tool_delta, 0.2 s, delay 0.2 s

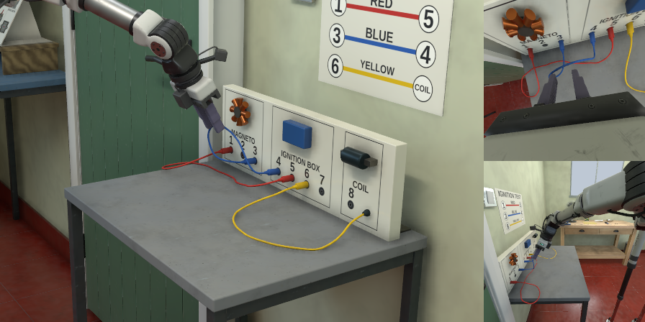R -54 463 1697, 41 87 28, 56 0 -83, 30. Base. Camera 1405, 1 31 95, 100 -2 0

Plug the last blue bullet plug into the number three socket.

R480500459500496500551 B500500500
